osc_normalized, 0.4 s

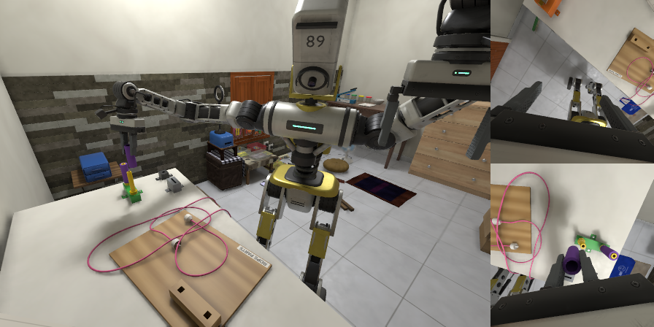R 336 -567 217, 18 2 -98, 8 -100 0, 27. L 396 244 408, 0 0 -100, 0 -100 0, 110. Base. Camera 822 120 526, -82 -38 -43, -43 90 2

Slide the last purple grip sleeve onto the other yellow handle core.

[-0.089, -0.146, -0.101, 0.000, 0.000, 0.000, 1.00, 0.000, 0.000, 0.000, 0.000, 0.000, 0.000, -1.00, 0.000, 0.000, 0.000]
